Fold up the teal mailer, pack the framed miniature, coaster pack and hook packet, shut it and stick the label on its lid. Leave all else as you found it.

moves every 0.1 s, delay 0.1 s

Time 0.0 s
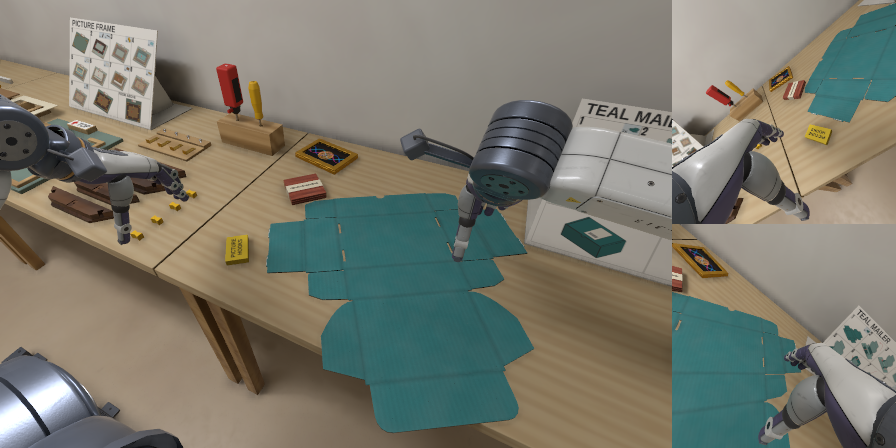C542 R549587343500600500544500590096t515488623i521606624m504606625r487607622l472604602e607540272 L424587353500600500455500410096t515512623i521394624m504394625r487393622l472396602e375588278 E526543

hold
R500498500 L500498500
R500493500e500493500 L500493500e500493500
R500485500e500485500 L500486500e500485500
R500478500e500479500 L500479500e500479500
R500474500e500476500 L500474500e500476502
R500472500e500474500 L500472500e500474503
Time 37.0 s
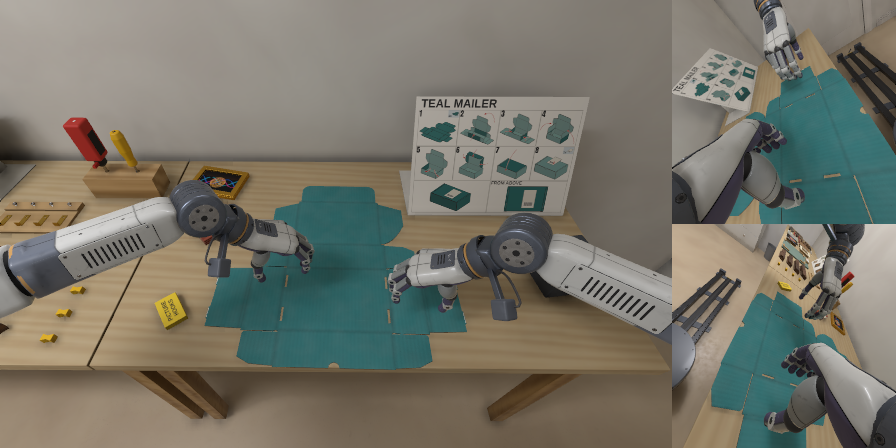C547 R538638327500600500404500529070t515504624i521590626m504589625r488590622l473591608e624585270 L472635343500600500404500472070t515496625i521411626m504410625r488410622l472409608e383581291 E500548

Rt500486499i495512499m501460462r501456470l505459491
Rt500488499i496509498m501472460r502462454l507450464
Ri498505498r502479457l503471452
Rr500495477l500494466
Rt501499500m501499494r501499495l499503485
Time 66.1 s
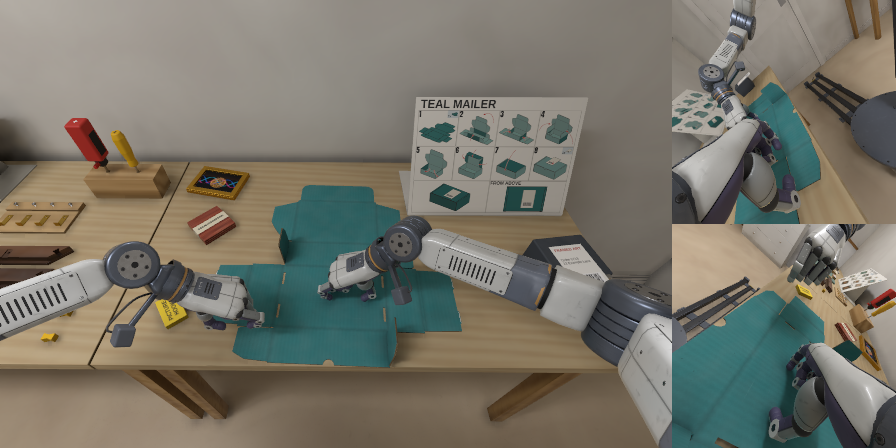C547 R505659341500600501400500503039t515510615i515585616m506544574r491540566l479539560e593597297 L452646319512599500401512503024t517481606i516426607m506457574r490459566l479460560e367579268 E500548

hold
L500503503
L500514503
L499525504500501500500
L499532504
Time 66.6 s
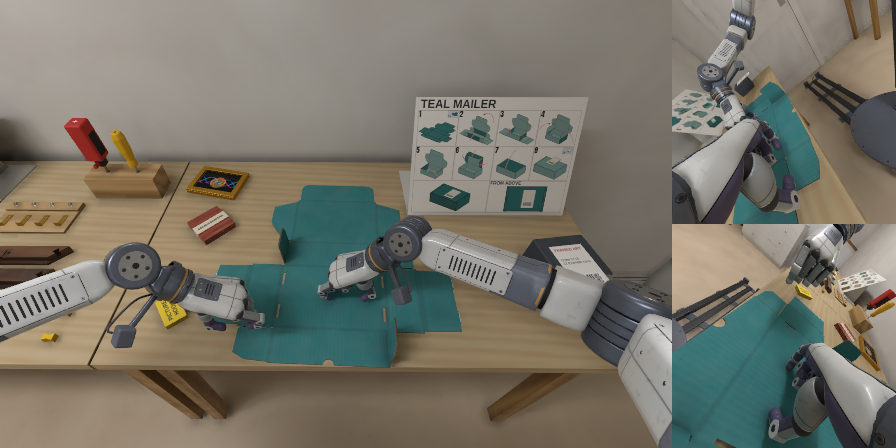C547 R504659341499600501400499503040t515509615i515584616m506544574r491540566l479539560e593597296 L452649319512599500401512503024t517481606i516426607m506457574r490459566l479460560e368582269 E500548

L500531504500501500500
L500526503
L500519502
Rt498505501 L503511502
Ri502500501 L507505502
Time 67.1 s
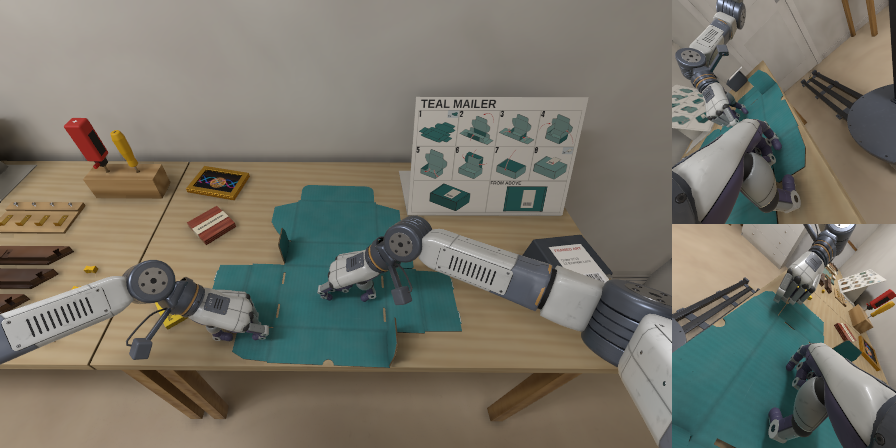C547 R504659341499600501400499503040t515509615i515584616m506544574r491540566l479539560e593597296 L452661320512599500401512505024t517481606i516426607m506457574r490459566l479460560e372587270 E500548

L508502502
L509502501
Ri501499501 L508501501
Rt497506501 L508499501t500497499
L507495501
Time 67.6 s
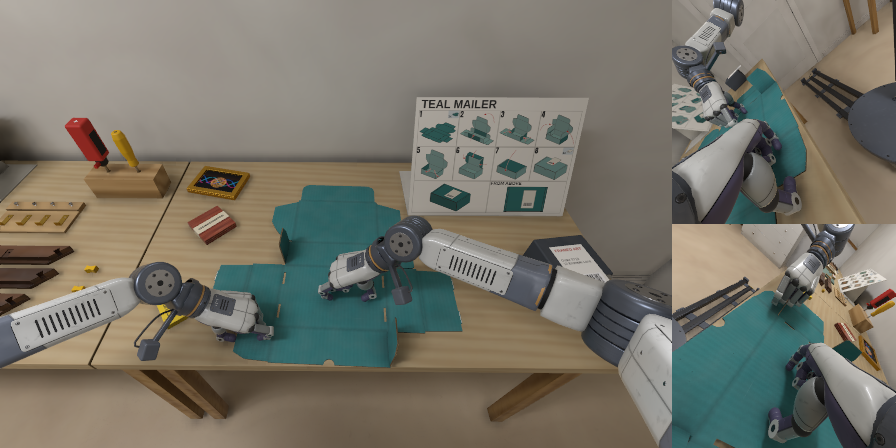C547 R505659342500600501400500504040t515509615i515584616m506544574r491540566l479539560e594597296 L455661320511599501401511504027t517484607i516426607m506457574r490459566l479460560e373587271 E500548

L507490501499501498500t499495498
L508483502499500494500t498494498
L510478502499500490500t498494497
Rt499506501i501501502 L514475501499500485500t498493497e496498495
L518475501499501482500t497493496
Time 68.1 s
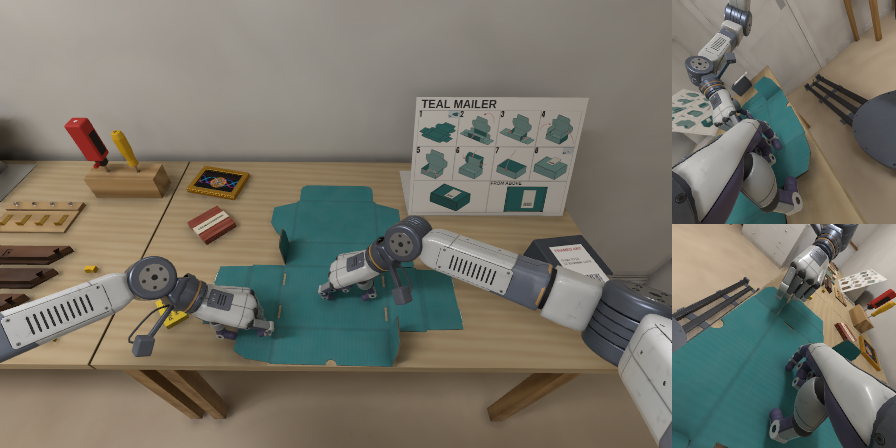C547 R505659341500600501400500503039t514509615i515583616m506544574r491540566l479539560e594597296 L456655320518598500402518504027t519484608i516426607m506457574r490459566l479460560e371586269 E500548

L524480501499501480500t497493497
Rt500507501i500503502 L528486501499501480500
Rt501507501 L532497501499500484500t497498500
Ri500504501 L532506502499500488500t497501501
Rt502506501 L530515502499500491500t497506503
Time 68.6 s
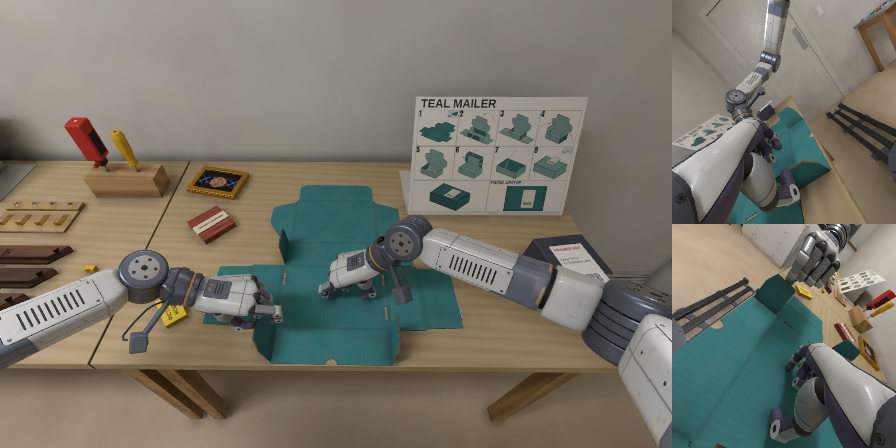C547 R505659342499600501400499503038t513510615i515583616m506544574r491540566l479539560e594597297 L469644319547588499412547504017t517474603i516426607m506457574r490459566l479460560e373592268 E500548

Rt502506501 L527515502499500492500t498504502
Rt502506501 L523517500499500494500t499503502
L520518500499500495500t499503502e515516504
Rt503506501 L518518501
Ri499503502 L517517502500500499500t501502501
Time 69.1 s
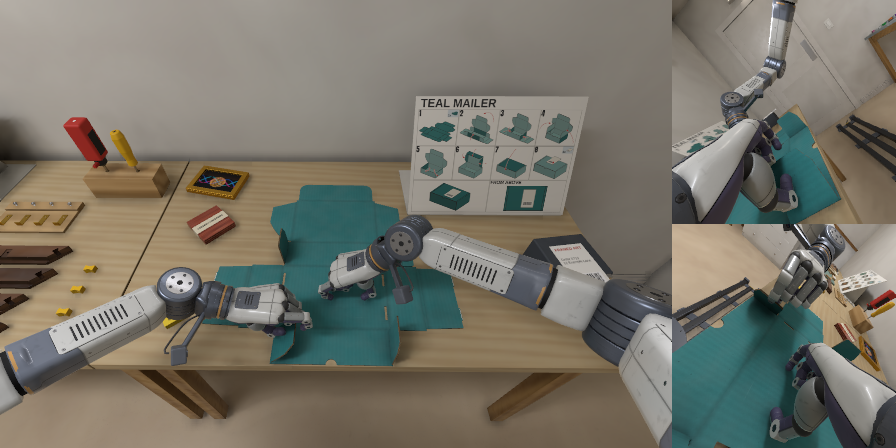C547 R505659341499600501400499503038t513510615i516584616m506544574r491540566l479539560e593597296 L480650318556583497417556504023t514479606i516426607m506457574r490459566l479460560e380601269 E500548

Ri499504502 L512511502
Rt503505501 L503503501500500501500t502501500
L495485501500500505500t502500500
Rt504505501 L489467502500500510500t503500500
L479458503501500514500
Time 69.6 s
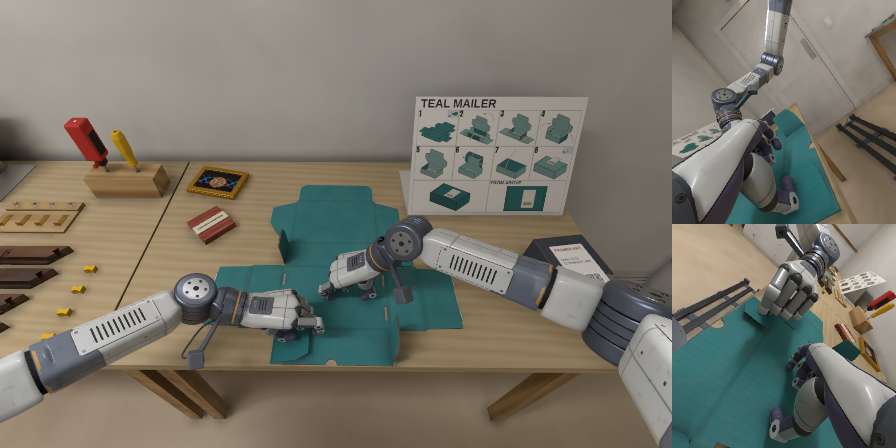C547 R505659341499600501400499502038t514510614i515583616m506544574r491540566l479539560e593597296 L484650318553585498415553504025t516482607i516426607m506457574r490459566l479460560e379598272 E500548

Ri499505502 L472464502500500516500t500499499
Rt504505501 L472477500500500519500
L477490498500500522500
Rt505505501 L484501495500500524500e497476515
Ri498506502 L489507495500500525500
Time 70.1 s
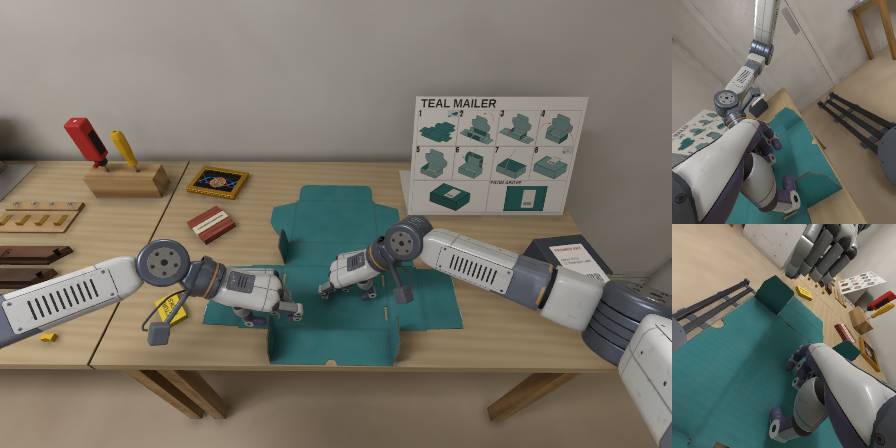C547 R505659341499600501400499502038t514510615i515583616m506544574r491540566l479539560e593597296 L472638318526597499404526505024t517481606i516426607m506457574r490459566l479460560e372583275 E500548

L490510494500500526500
L491511494500500524500
L494508497501500516500
Rt506505501i498506501
hold
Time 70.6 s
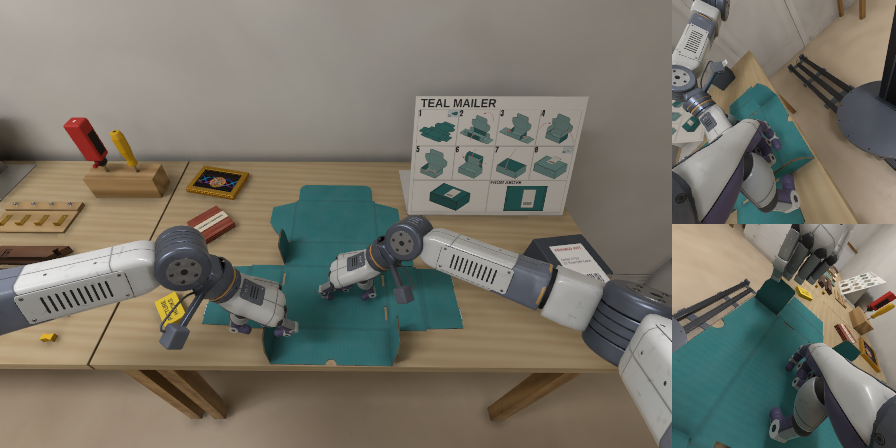C547 R505659341499600501400499502038t514510614i515583616m506544574r491540566l479539560e593597296 L465641314487599501401487505024t516481606i516426607m506457574r490459566l479460560e375578283 E500548

Ri498507501
hold
L500508502t500496500i500505500
Rt507504501 L502519501499499500500
L503529501499498500500i500505500
L504532500i501505500
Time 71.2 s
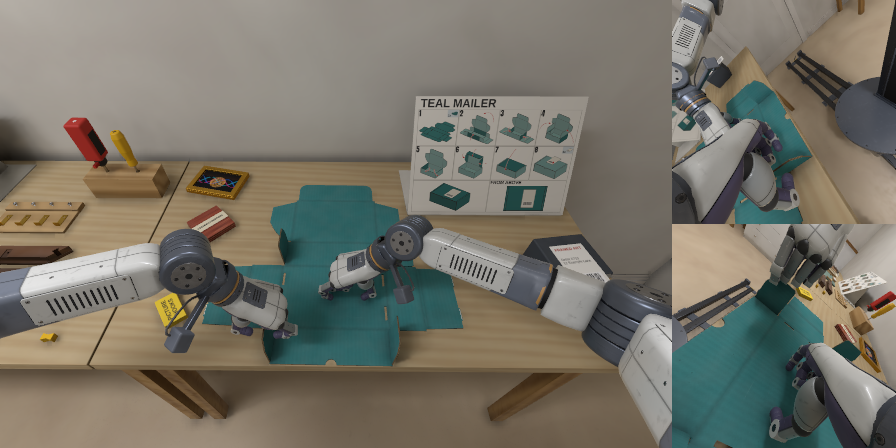C547 R505659341499600501400499502038t514510614i515584616m506544574r491540566l479539560e593597296 L466646314486599501401486504019t516478606i517430607m506457574r490459566l479460560e377581284 E500548

L502526501500499500500t501497500i501505500
L502514501t501497500i501505500
Rt507504501 Lt500496500i500505500
Ri498507502 L501501501t500496500i500505500
L501501501t500496500i500505500
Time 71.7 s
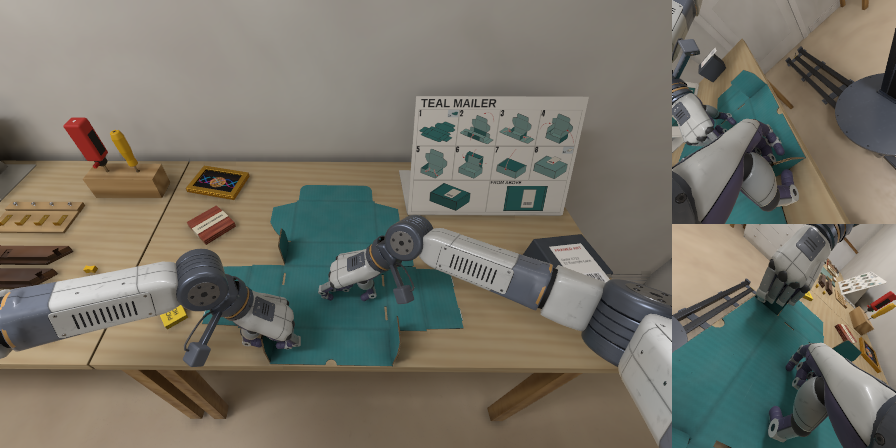C547 R505659341499600501400499502038t516511614i515584616m506544574r491540566l479539560e593597296 L467654314486599501401486503012t517474606i518437608m506457574r490459566l479460560e378584284 E500548

Ri498508502 Lt501496500i501505500
L501501502t501496500i501505500
L501501502t500496500i500505500
Rt503502500 L501501502t500499500i500505500
Rt502502500i498509501 L501501502i500503500
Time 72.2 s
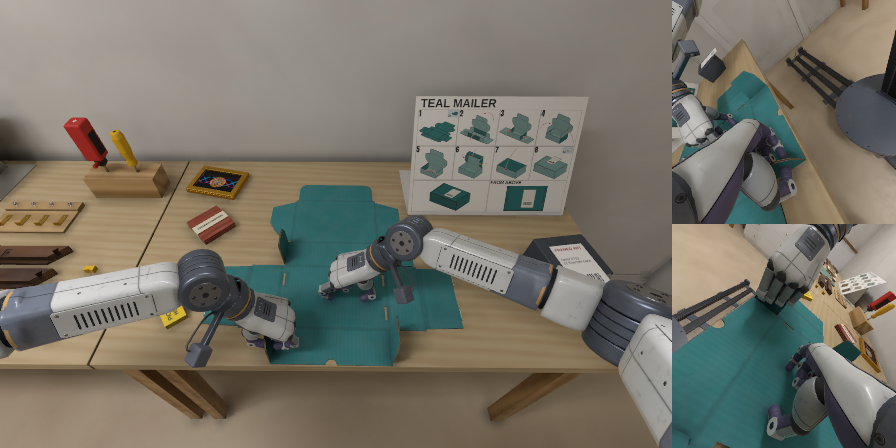C547 R505659341499600501400499502036t518512614i515583616m506544574r491540566l479539560e593597296 L468654314486599501401486503002t518468607i519444608m506457574r490459566l479460560e379585284 E500548

Lt501496498i501503498m500499499r500500499l500500499
Rt500501501 L501502502t501489495i502508494m500500497r500500497l500500498
R500514499i499510502 Lt502483490i503513490m500500497l501500497
Lt502483490i502511492m500500497r500500497
Rt499501501 Lt502481489i502512493m500500497r500500497l501499498
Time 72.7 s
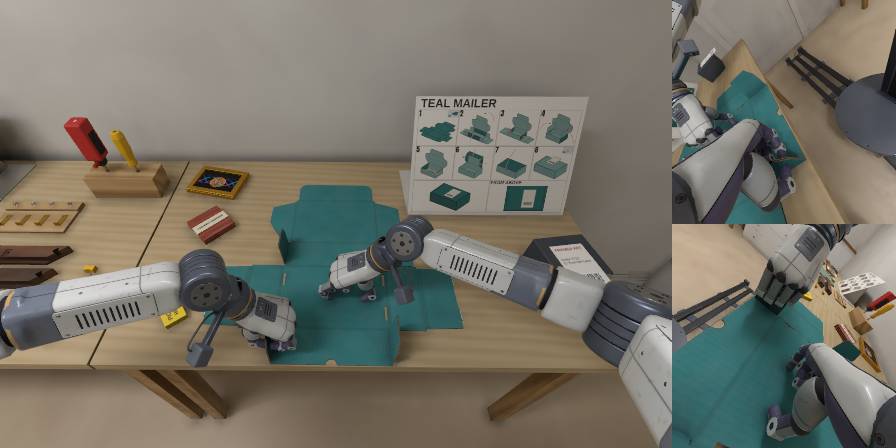C547 R505659341498600501400498502036t518512614i515583616m506544574r491540566l479539560e594597296 L468654314485599501401485503000t518466606i521452604m506456572r490458565l479460558e379585284 E500548

Rt498501501 Lm500500497l501500498
Ri499511502 L501499503t502481489m500500497r500500497l500500498
Rt497500501 L500496507m500500497l500500498
L500492511t502480488i503512491m500500497l500500498
Rt496500501 L501490515m500500497r500500497l500500498
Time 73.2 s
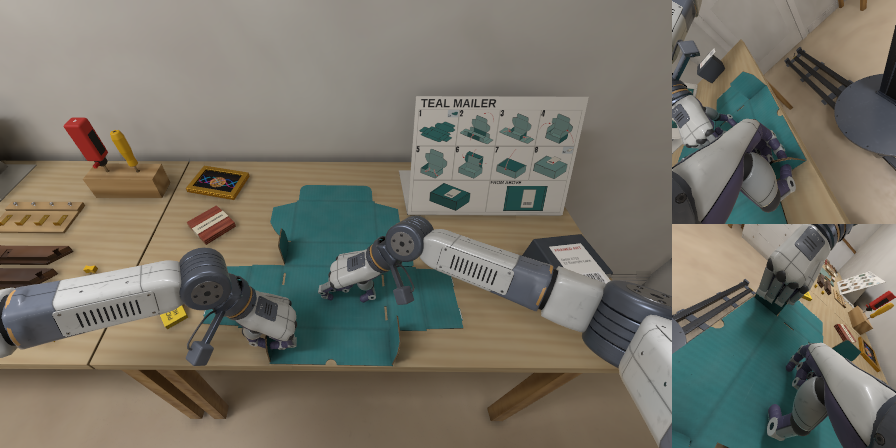C547 R505659341498600501400498503036t517512614i515583616m506544574r491540566l479539560e594597296 L468653314485599500401485504000t518466607i520452606m506456567r490457562l479460555e379585285 E500548

L501490517
Ri500512502 L501490519m500500497r500500497l500499498
Rt496499501 L502491520
Ri501510502 L503492521t501479486m500499498r500499498l500499498
L502494522r500499498
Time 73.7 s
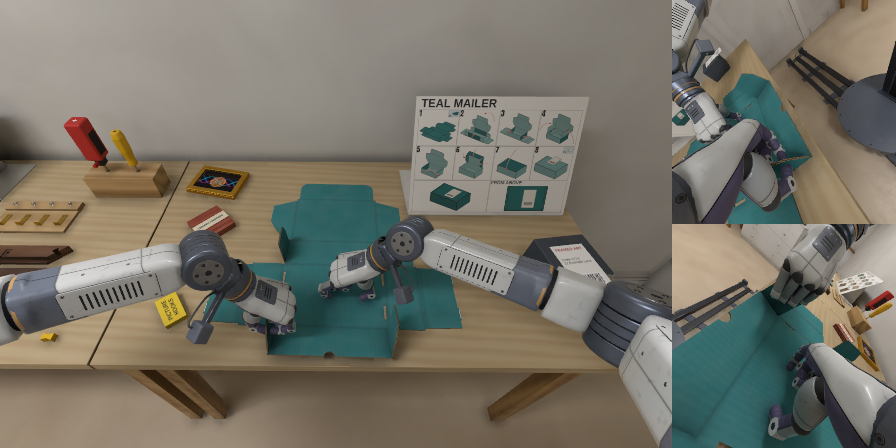C547 R505659342498600501400498503037t515513614i514586616m506544574r491540566l479539560e594597296 L468649320485599500401485503000t520467608i520453605m506455564r490457559l479459552e381583288 E500548

Rt498498500 L502497523
Rt498497500i502506501 L503499523
Rt499497500 L503502522r500501498
Ri503504502 L502505522e507499508
Rt501497501i504502502 L502509522
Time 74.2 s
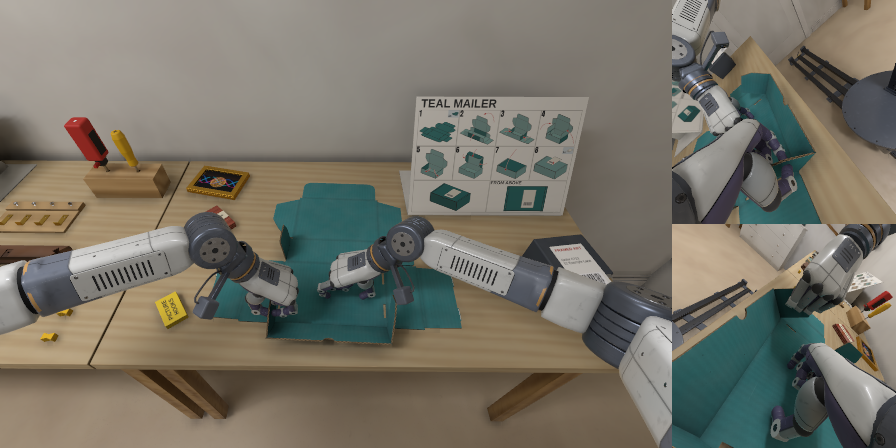C547 R505659342497600501400497503039t513512613i513589616m506544574r491540566l479539560e594597296 L469648328485599500401485503000t520467608i520453605m506453564r490456557l478459551e383583291 E500548

Rt501497501i504501502 L501512521
Rt502497501i503500502 L501514519
Ri502498502 L501515516t500480487i503511493
Rt503498501i502497502 L501513510
Ri501496502
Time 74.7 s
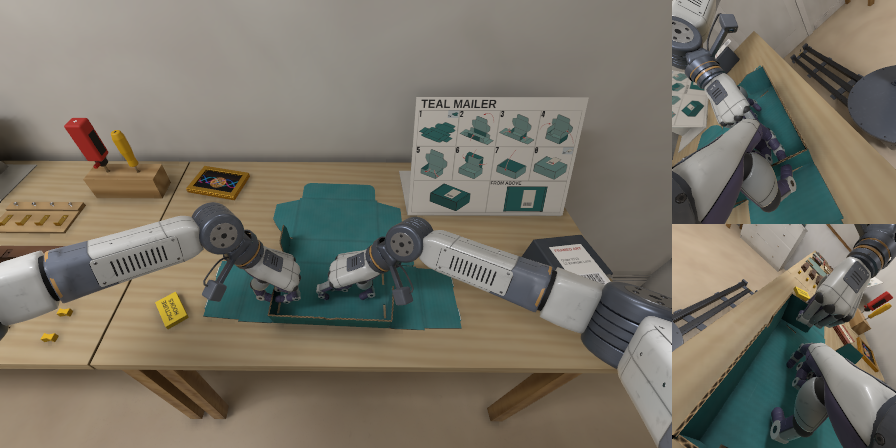C547 R504659342497600501400497503041t512511613i515590616m506544574r491540566l479539560e594597296 L469651337486599501401486503000t519466607i520452604m506454563r490457556l478459551e387584294 E500548

Rt503499501i501495502
Rt504499501i501494502
Ri501493502 Lt501482489i502510494
Ri501492501 L500503495t500491496i501505498
Rt504500500i501491501 L500499487t500501500i500500501m500500501
Rt504500500i501491501 L500496482t501503500i500498500m500500501
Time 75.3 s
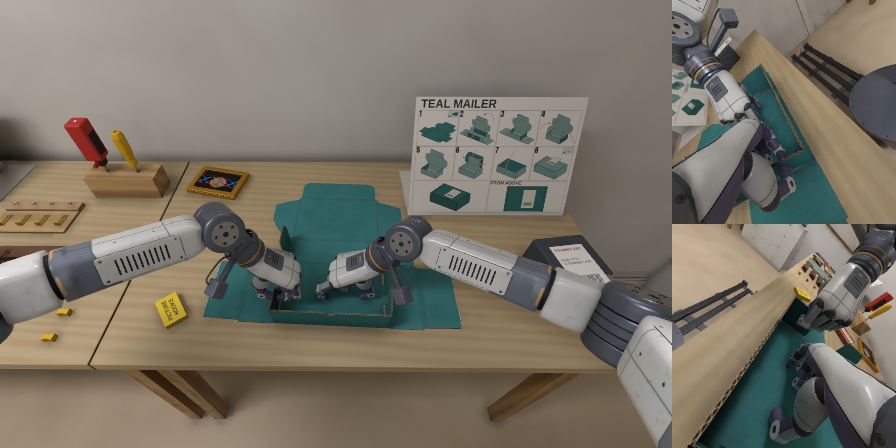C547 R504659342497600501400497503041t513510614i515589617m506544574r491540566l479539560e593597296 L469651336486599501401486503000t517467608i520452605m506454562r490457556l478459551e387584293 E500548

Rt504500501i501490501 L500496481t501505501i499496500m500500501
Rt504500501i502489501 L500497482t500512499i498484501m500500502r500501502l500501502
L500497485t498514499i497480502m500502505r500502506l500502505
Ri502488500 L500498487t499508499m500503508r500501504l500501504
Ri501487500 L500499487t500498499m500501506r500503504
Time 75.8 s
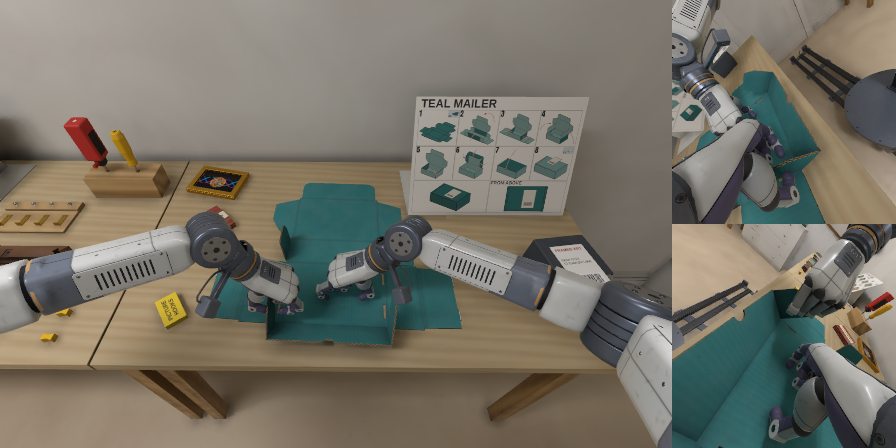C547 R504659341497600501400497502040t515510614i515588617m506544574r491540566l479539560e593597296 L469648328486599501401486503018t517479607i518437606m506454565r490458559l478460553e383583290 E500548

Ri501487500 L500488491m500501505r500502504l500500502
Ri500488500 L500472497m500501504r500501504
Ri501489500 L500465509i500499501r500499503
L500471518t500499500l501500502
Rt502499500 L500482533e508490515
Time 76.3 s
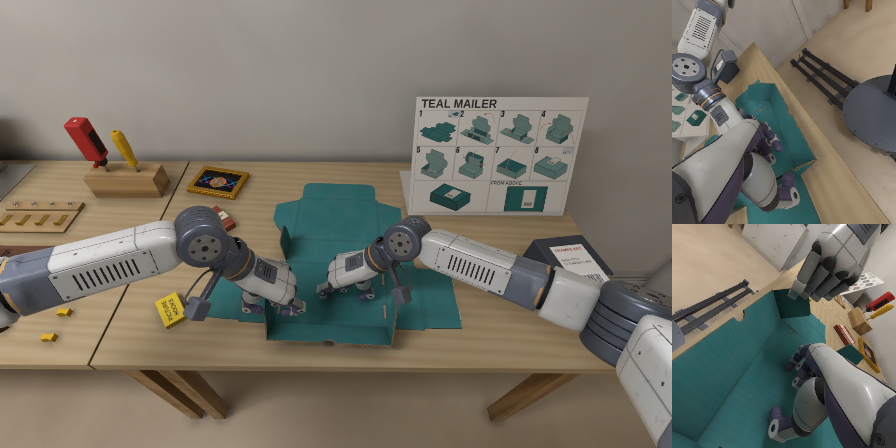C547 R504659341498600501400498502037t515511614i515582616m506544574r491540566l479539560e593597296 L469638326486599501401486503019t517477606i517430608m506457574r490460565l478460557e381578291 E500548

Ri501493501 L500494545e515495519
L499501553l500500501e520499521
Rt501500500i501494501 L500504555e524501522
Rt501500501i501495502 L500504556
Ri501496502 L500504556l500501501
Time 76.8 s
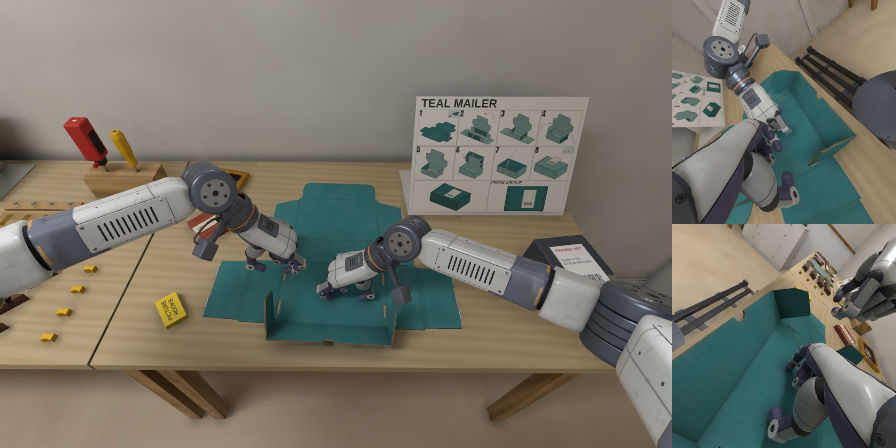C547 R504659341498600501400498502037t516510613i515581616m506544574r491540566l479539560e593597296 L468635346486599500401486503018t517477606i517429608m506457574r490459566l479460559e389577299 E500548

Rt500500501 L499504556
Ri501497502 L499505556
L499511548
Ri501498502 L499520539
L499519524
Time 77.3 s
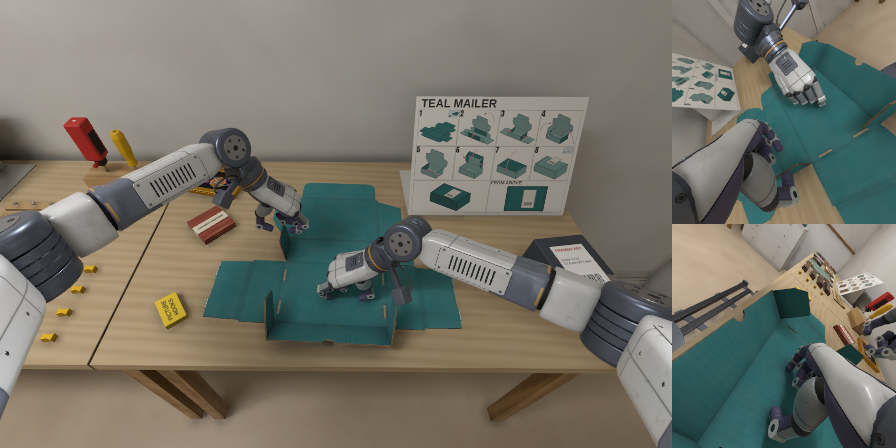C547 R504659341497600501400497503037t516511613i515582616m506544574r491540566l479539560e593597296 L468637372486599500401486503018t517477606i517429608m506457574r490459566l478461560e406578310 E500548

Rt500500501i501499502 L499511511
Rt499500501
hold
Ri501500501
L501505503t500495500i500505500
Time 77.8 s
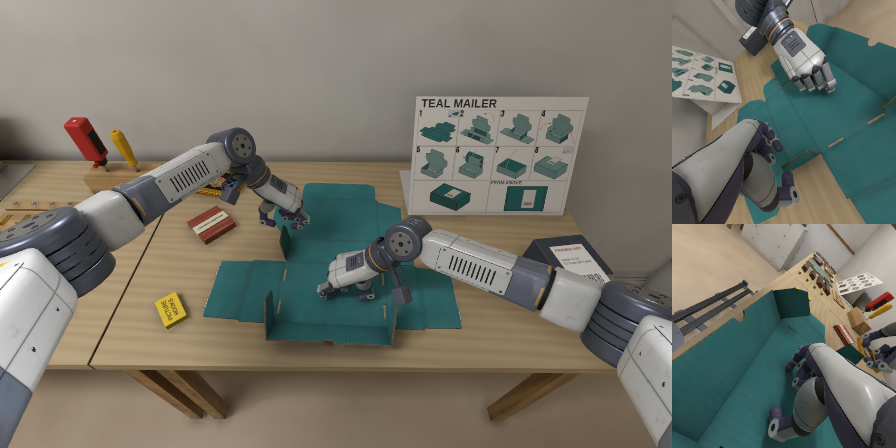C547 R504659341497600501400497503036t515511613i515582616m506544574r491540566l479539560e593597296 L468641378486599500401486503018t517477606i517429608m506457574r490459566l478461560e413579312 E500548

Ri501501501 L502516506500501500500
L503527508500502500500i501505500
Rt498499501i501501502 L503533509500502500500i501505500
L503529508500502500500i501505500
Rt498498500 L502518505t500498500i500505500
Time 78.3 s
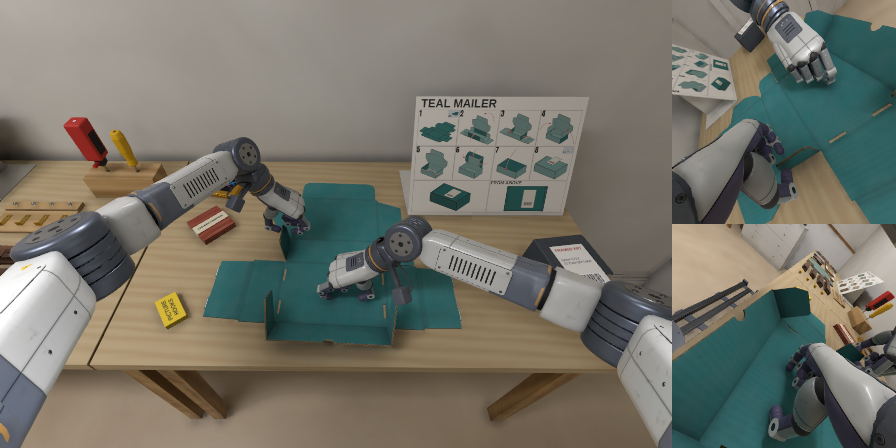C547 R504659341498600501400498503036t515512613i515583616m506544574r491540566l479539560e593597296 L469651381486599501401486505009t517471607i518437608m506457574r490459566l478461560e422583313 E500548

Ri501501502 L502507503t500497500i500505500
Lt500496500i500505500
Ri501502503 L502501501t501496500i501505500
Lt501496500i501505500
L502501501i501505500
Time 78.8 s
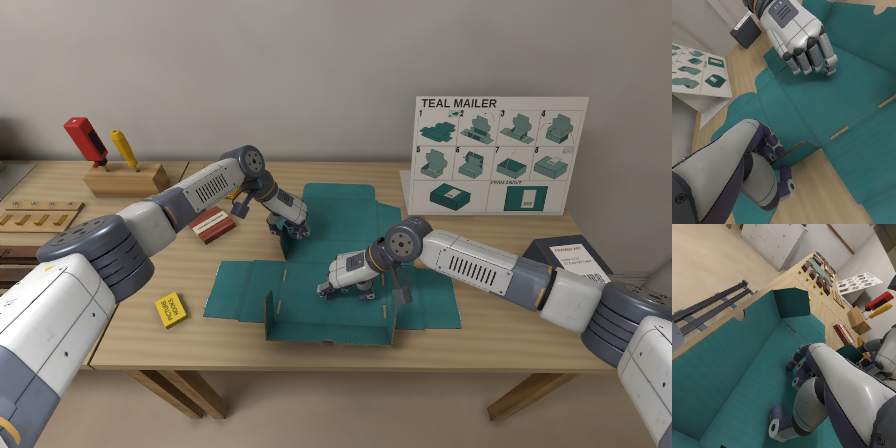C547 R504659341497600501400497503036t515512613i515583616m506544574r491540566l479539560e594597295 L470654381486599501401486506001t517467607i519444608m507457574r490459566l478461560e423584314 E500548

Lt500497499i500504499
Ri501503502 L502501501t500499498i500502498
Lt501493495i501506495m500500497r500500498l501499498
L502502502t502487492i503511492r500500497l501500497
Ri501504503 Lt502484490i503513490m500500497l501500497
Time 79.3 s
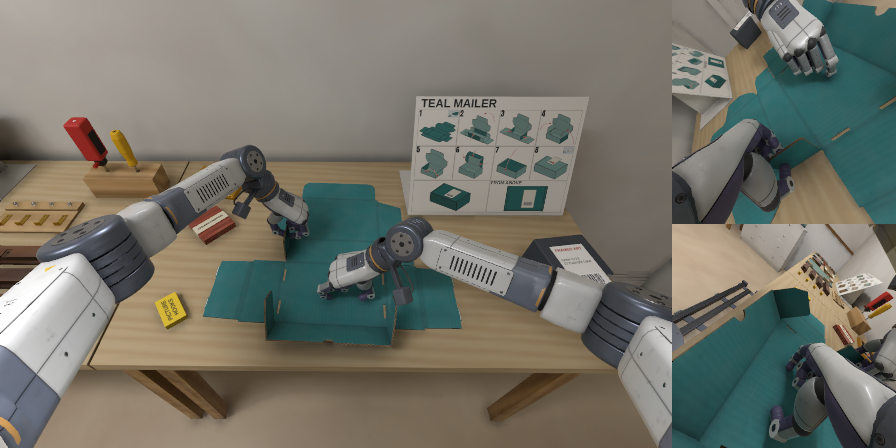C547 R504659341497600501400497503036t514512613i515583616m506544574r491540566l479539560e594597295 L470654381486599501401486506000t518465606i519449606m507457574r490459565l479461559e423584314 E500548

Rt499498500 Lt502486492i503511492m500500497r500500497l501500497
Lt502483491i503514491m500500497r500500497
Lt502482490m500500497l500500498
L500501501m500500497r500500497l500500498
L499498499501500500500m500500497l500500498e490496499
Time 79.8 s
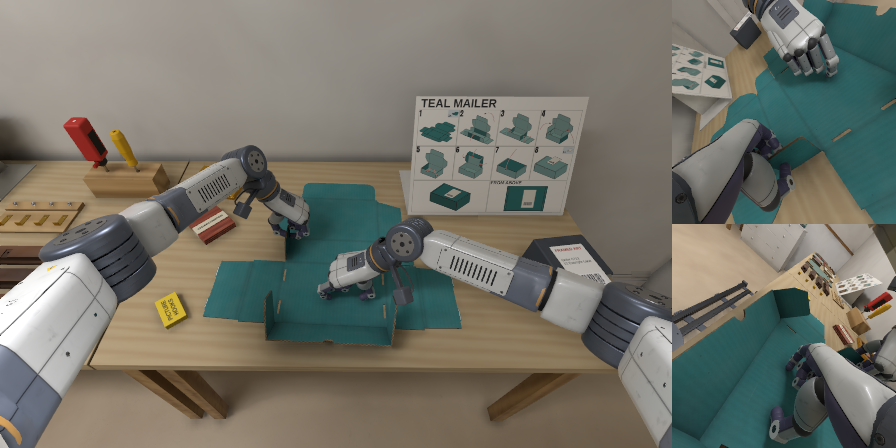C547 R504659341497600501400497503037t514511613i515584616m506544574r491540566l479539560e594597295 L471654381486599501401486506000t518464606i520450606m507455570r491460561l479461555e424584314 E500548

Ri501504503 L499494495503500500500
Rt501498501 L499491491504500500500i503514489m500500497r499499498l500499498
Ri500504503 L499490487504501500500
Rt501498500 L499491486504501500500m500500497
Ri499504502 L500492485505501499500m500500497r500499499l500499499
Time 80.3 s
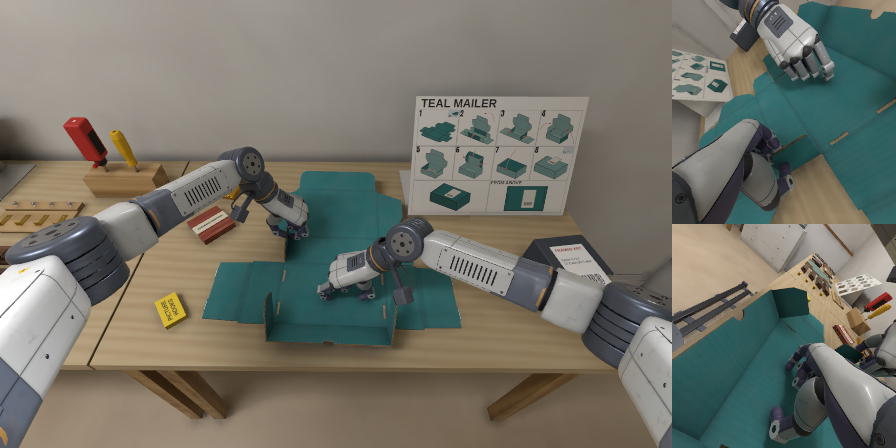C547 R504659341496600501400496503038t514511613i516584617m506544574r491540566l479539560e594597295 L470651378486599506401485506000t518464606i520450607m507455567r490459557l479460552e415583311 E500548

Ri499505502 L501494484504501499500
Ri498505502 L501496483504501499500
Rt501498500 L500499482504501500500i504515488m500500499r500499499l500499500
L500503481504501500500
L500506480503501500500
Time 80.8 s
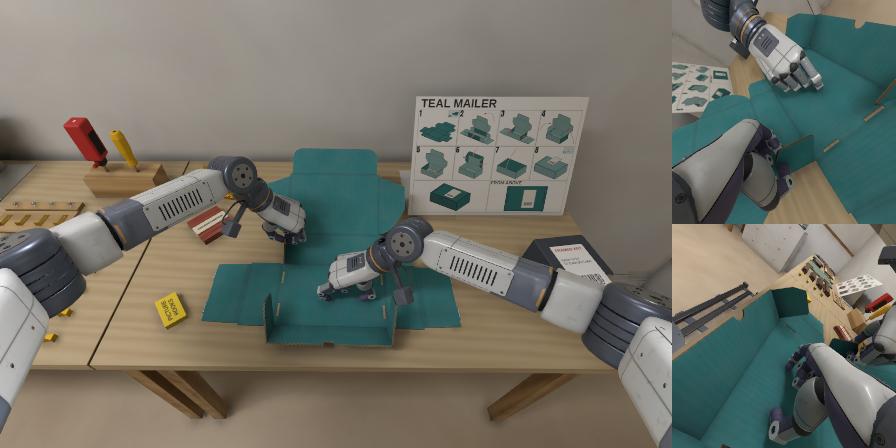C547 R504659341496600500400496502039t514510612i516585616m506544574r491540566l479539560e594597295 L470647371487598516401486505000t517464606i519450608m507455564r490458556l478459551e403583306 E500548

Ri498504502 L500509480503501500500
L500513481503501500500
L500515482503502500500
L500518483503502500500
L500520485503501500500e491504491
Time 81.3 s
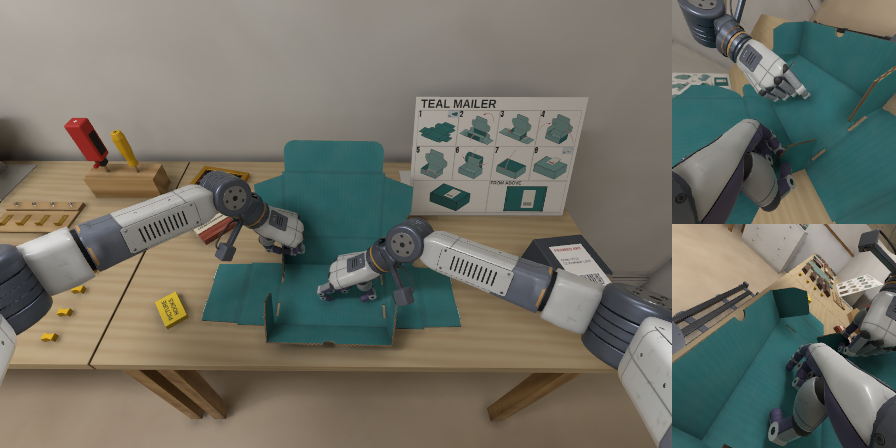C547 R504659341496600501400496502040t515509612i515585616m506544574r491540566l479539560e594598296 L470647364488596524401486505000t519464606i519450607m507455563r490457556l478458551e395584301 E500548

L499519489
Ri499503503 L499520491500501501500
L500521492
L500522493
Rt500500502 L500521495496500501500
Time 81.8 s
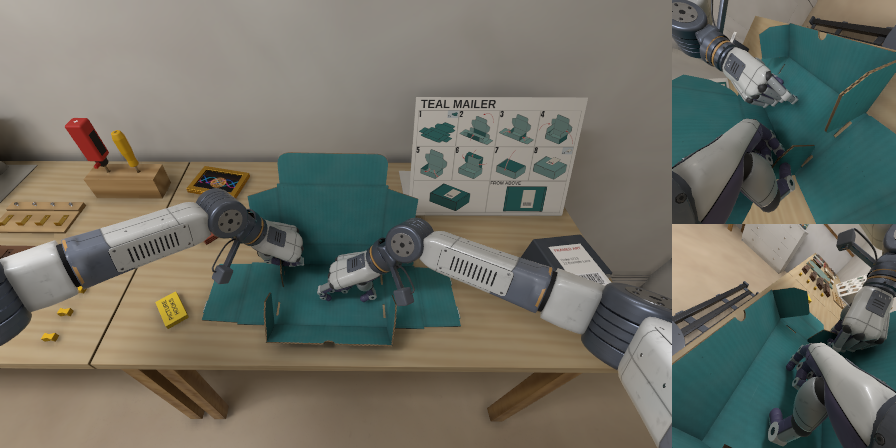C547 R504659341496600501400496502040t515508612i514585617m506544574r491540566l479539560e594598296 L470651359489595530401487505000t517465606i519450607m507455563r490458556l479458551e391585298 E500548

Rt500501502
Rt500502502
Rt500500502i500503501
Rt500500502
R502510502t500496508i500508508
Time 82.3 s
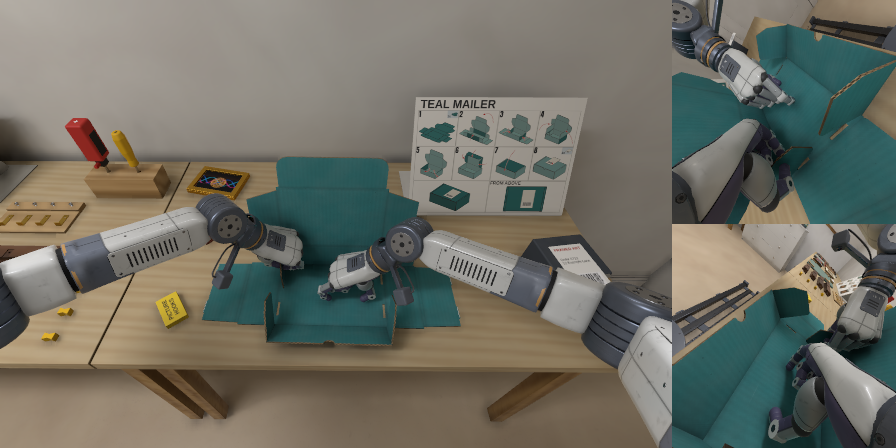C547 R504659342498600501400498502039t515510614i515585617m506544574r491540566l479539560e594597297 L470652358489595530401487505000t517465606i520450607m507455563r490458556l479458550e391585298 E500548

R502496502t498494510i501508509e502492505
R502482503t499497508i501506508
R499470504t501500503
R499459506500501499500t503499501i500498500
R501459504499501499500t503497500
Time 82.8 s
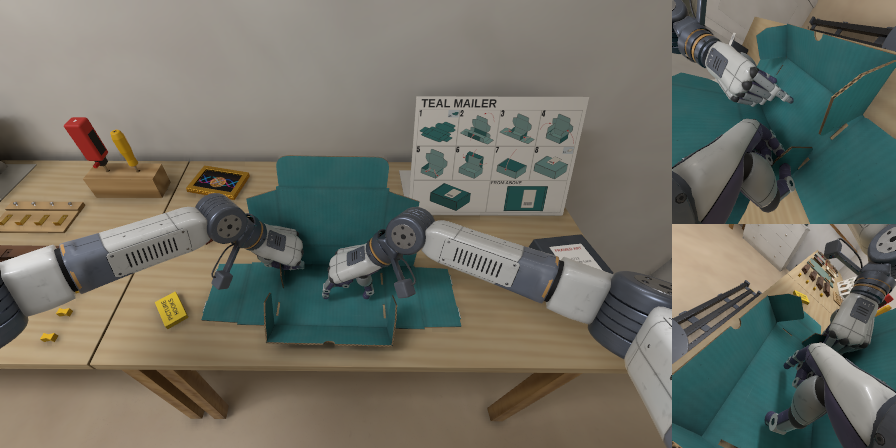C547 R504651341499600500400499502046t515506624i516591627m506544574r491540566l479539560e595593298 L470651358490595530401488505000t517465606i520450606m507455563r490458556l479458550e391585296 E500548

R503462504497503500500t499497500i499500499
R506466504493506501500
R511471504489510502500i500500499
R518475503483514502500
R524480502478518503500
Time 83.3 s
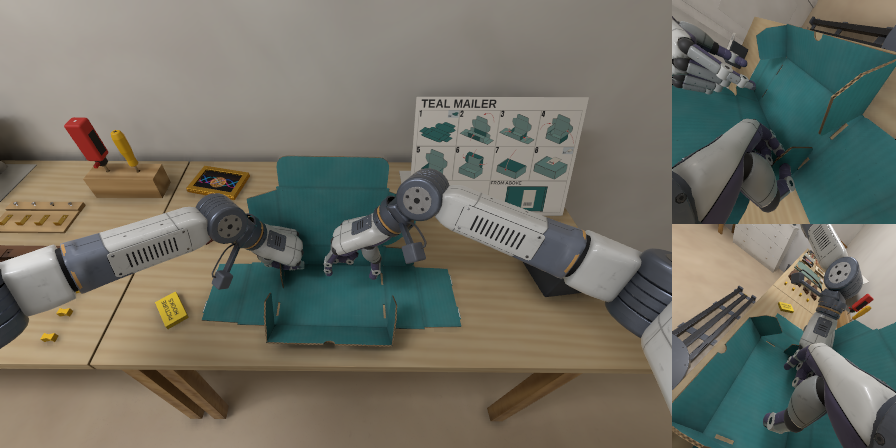C547 R507632342498600493401499511048t515503625i515590626m506544574r491540566l479539560e599586300 L470652358489595530401487505000t517465606i520450606m507455563r490458556l479458550e391585297 E500548

R529485502473523504500e520492489
R532489501471526506500
R531493502470528508500
R529498503471530510500
R523502504473530513500
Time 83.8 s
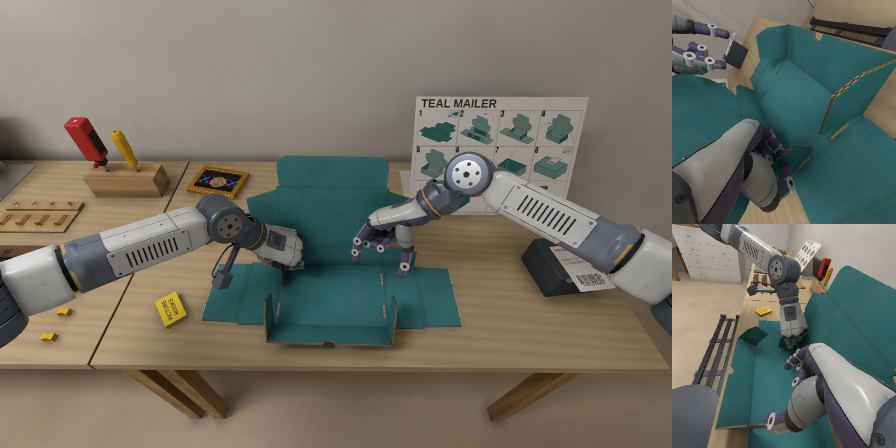C547 R520623340479586455413504548048t515503625i515590625m506544574r491540566l479539560e609583293 L470651358489595530401487505000t517465606i520450606m507455563r490458556l479458550e391585297 E500548

R518505505475531516500
R511508506478531519500
R507512506480533520500e516514465
R504513507482533521500e514514464
R503513507483534521500
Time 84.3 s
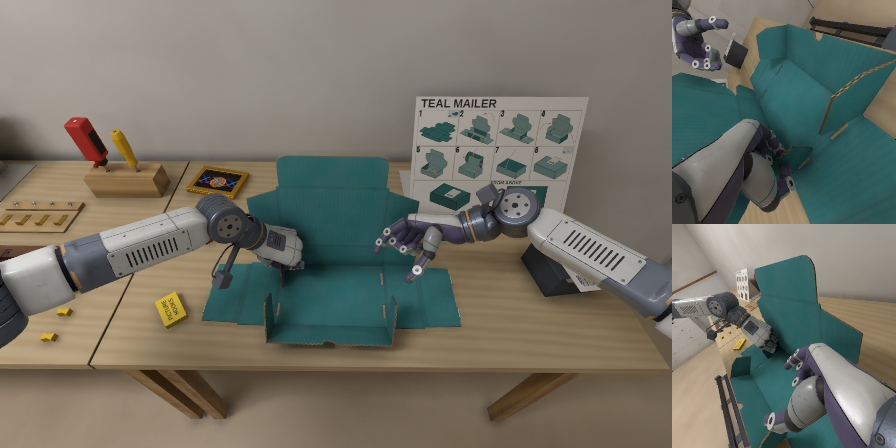C547 R526624341430551450448511584048t515503625i515590625m506544574r491540566l479539560e618589278 L470652358489595530401487505000t517465606i520450606m507455563r490458556l479458550e391585297 E500548

R501514506483534522500
R501515505483533521500
R499516504485529518500
R497518504488522514500
R494522503492513508500
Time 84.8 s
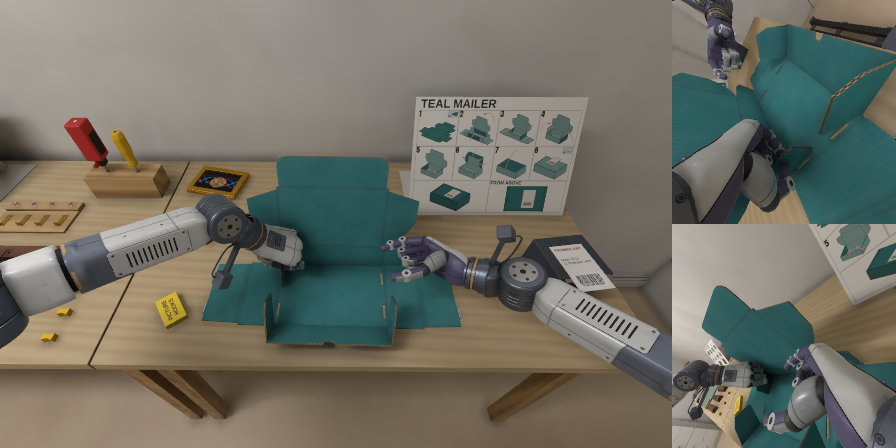C547 R526628344401511491494527596048t515503625i515590625m506544574r491540566l479539560e620599260 L470652358489595530401487505000t517465606i520450606m507455563r490458556l479458550e391585297 E500548

R494523503496506503500
R496520503498502500500
R498516502498500500500
R499513502498499500500
R500512502498500500500
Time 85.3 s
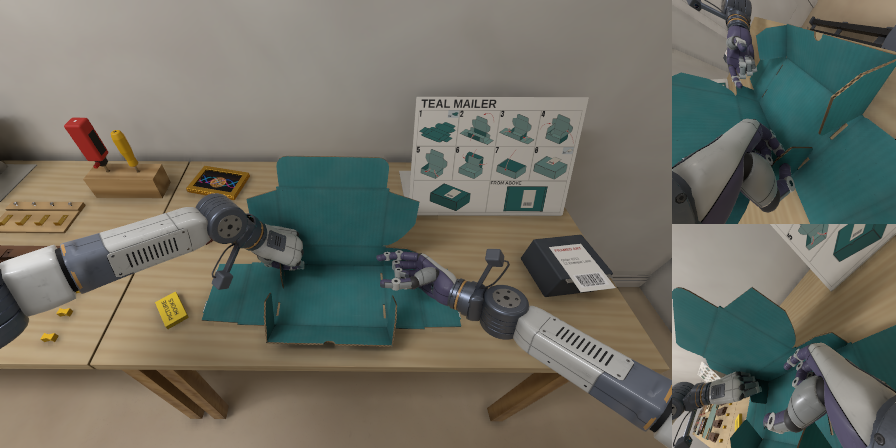C547 R523637345400503503504535594048t515503625i515590625m506544574r491540566l479539560e615607256 L470652358489595530401487505000t517465606i520450606m507455563r490458556l479458550e391585297 E500548

R501511502498500500500
R501510502
R500506503
hold
hold
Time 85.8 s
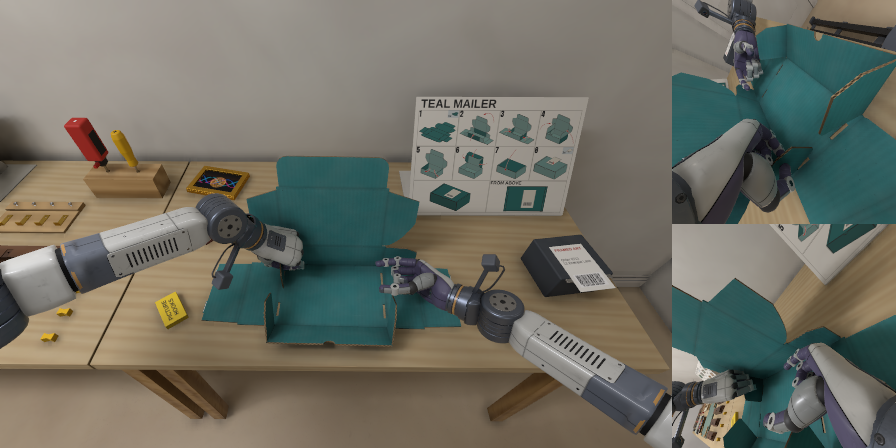C547 R523642345400503502503537593048t515503625i515590625m506544574r491540566l479539560e613609256 L470652358489595530401487505000t517465606i520450606m507455563r490458556l479458550e391585297 E500548

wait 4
R500502503
hold
hold
R501502503499500500500
hold
Lt502487493i502509494
L500514499t500497499i500503499l500500501
